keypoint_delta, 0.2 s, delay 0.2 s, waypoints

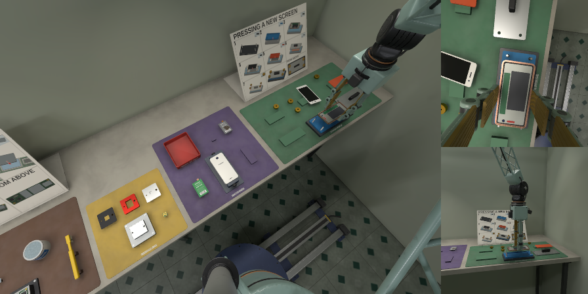R 492 658 522, 0 100 0, 53 0 -85, 63. Base. Camera 742, 0 89 46, 100 0 0

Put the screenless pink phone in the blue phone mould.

R500519500503500493494500507 B501500500
